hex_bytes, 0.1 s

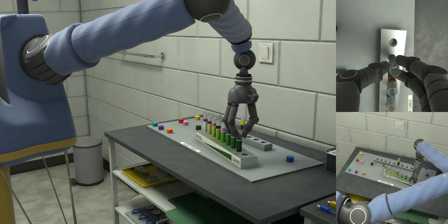R 253 402 1398, -4 100 -2, -94 -5 -34, 7, tips 0 -15 176, 15 15 178, -15 15 178. Camera 523, -1 22 97, 100 3 0

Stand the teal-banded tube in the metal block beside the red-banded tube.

8007FC7F4800800800F378007D9807800827807800820806
